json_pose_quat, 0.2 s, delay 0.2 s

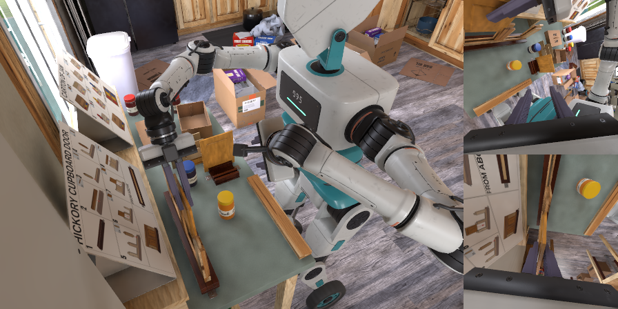R 536 122 1079, -2 50 -87, -100 -3 0, 14. L 324 112 1155, -11 -70 -71, -11 -70 71, 48. Base. Camera 594 627 1705, -26 -68 -69, -92 39 -4
{"right": {"position": [0.536, 0.122, 1.079], "rotation": [0.179, -0.692, 0.675, 0.186], "gripper": 0.014}, "left": {"position": [0.324, 0.112, 1.155], "rotation": [0.381, 0.921, -0.070, -0.029], "gripper": 0.048}, "base": [0.000, 0.000, 0.000]}

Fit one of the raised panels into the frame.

{"right": {"position": [0.536, 0.122, 1.009], "rotation": [0.178, -0.691, 0.675, 0.186], "gripper": 0.000}}
